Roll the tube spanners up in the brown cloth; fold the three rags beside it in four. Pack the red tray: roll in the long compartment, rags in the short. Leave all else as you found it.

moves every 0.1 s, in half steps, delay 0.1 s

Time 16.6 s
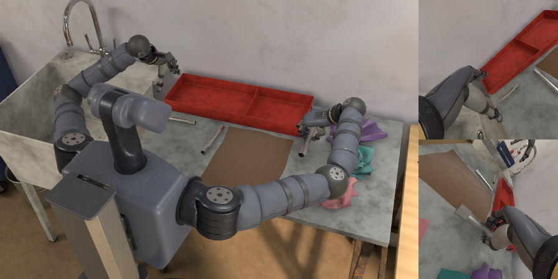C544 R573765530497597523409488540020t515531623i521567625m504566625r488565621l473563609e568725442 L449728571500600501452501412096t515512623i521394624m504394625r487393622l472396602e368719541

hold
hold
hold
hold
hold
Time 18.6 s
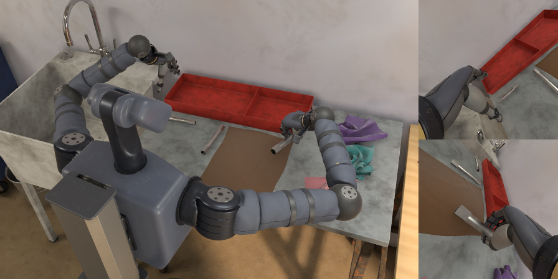C544 R556765530508597522437488577020t515531623i521566625m504566625r488566622l473563609e573725424 L450728572500600500452500412096t515512623i521394624m504394625r487393622l472396602e368719540

R462498497502530501500
R465498498500530502500
R463498499498530500500
R461498499500530500500
R463498501500530500500
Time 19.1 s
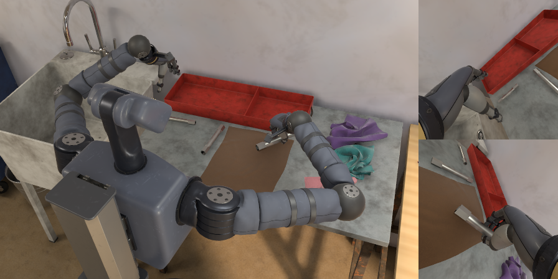C544 R545765530514597519461488591020t515531623i521566625m504566625r488566622l473563609e574723423 L450728572500600500452500412096t515512623i521394624m504394625r487393622l472396602e368719540

R465498500500530500500
R465500500500530500500
R465504500500530500500
R467508500500530500500
R469510499500528502500
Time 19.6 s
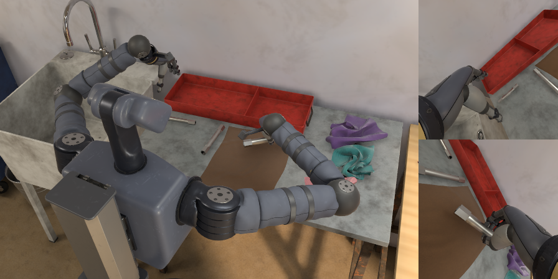C544 R536766530519597514489488599020t515531623i521566625m504566625r488566622l473563609e572726430 L450728572500600500452500412096t515512623i521394624m504394625r487393622l472396602e368719540

R469512499500528500500
R471514499500528500500e484512537
R471516501500526500500e482512537
R473516500500526500500e480516538
R475518500500524500500
